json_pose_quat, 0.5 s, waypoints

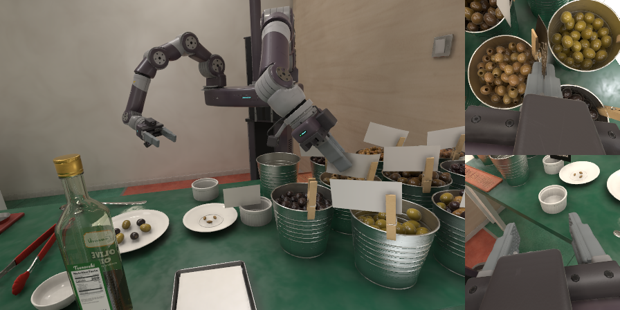R 467 -100 168, 2 94 -34, 100 -3 -1, 68. L 510 557 187, -19 62 -76, 98 10 -16, 4. Camera 1052 690 376, -75 -60 -29, -61 79 -7
{"right": {"position": [0.467, -0.100, 0.168], "rotation": [0.404, -0.590, -0.568, -0.408], "gripper": 0.068}, "left": {"position": [0.510, 0.557, 0.187], "rotation": [0.302, -0.648, -0.678, -0.172], "gripper": 0.004}}

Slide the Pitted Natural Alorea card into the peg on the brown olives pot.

{"left": {"position": [0.510, 0.556, 0.182], "rotation": [0.304, -0.648, -0.677, -0.170], "gripper": 0.000}}
